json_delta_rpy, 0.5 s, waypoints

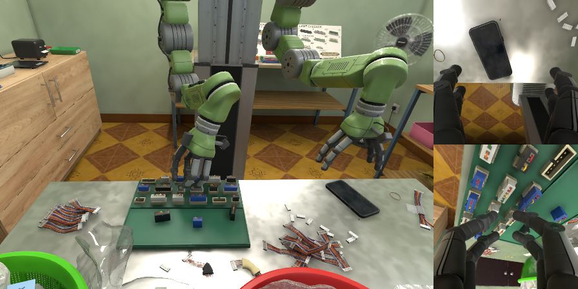R 491 -148 71, 20 -36 -91, 86 50 -1, 21, tips 18 -18 146, 18 18 146, -18 18 147, -18 -18 147. L 467 302 117, 0 0 -100, 0 -100 0, 126, tips 18 74 147, 18 -74 147, -18 -74 147, -18 74 147. Base. Camera 998 -104 490, -85 6 -51, 5 100 4

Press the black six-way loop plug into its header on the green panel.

{"right": {"position": {"x": 76.2, "y": 108.9, "z": -0.3}, "rotation": {"roll": 0.4, "pitch": -0.1, "yaw": 42.4}, "thumb": {"thumb_x": 0.0, "thumb_y": -0.4, "thumb_z": 0.0}, "index": {"index_x": 0.0, "index_y": -0.7, "index_z": 0.0}, "middle": {"middle_x": 0.0, "middle_y": -0.5, "middle_z": 0.1}, "ring": {"ring_x": 0.0, "ring_y": 0.7, "ring_z": 0.0}}, "left": {"position": {"x": -0.1, "y": -0.2, "z": 0.1}}, "base": {"forward": 0.1, "left": 0.0, "turn_left": 0.0}}
